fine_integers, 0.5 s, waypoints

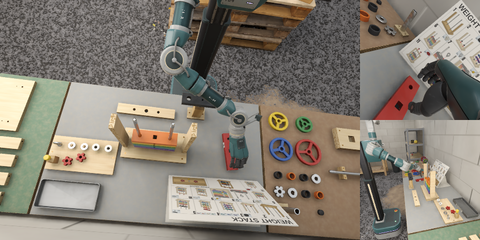R 614 124 71, 17 1 -99, 92 36 16, 58, tips 15 10 125, 21 83 125, 4 83 125, -13 84 122, -28 86 109. Base. Camera 791 -202 933, -35 7 -93, -8 99 10
61412,12396,7066,16895,24774,1521,5763,1513,1043,12451,2063,8315,12525,377,8297,12487,-1253,8400,12203,-2803,8626,10917,0,0,0

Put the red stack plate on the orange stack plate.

59916,12407,6145,9136,28352,1314,5786,1479,1068,12450,2060,8334,12525,379,8316,12491,-1251,8419,12205,-2793,8624,10918,0,5,0
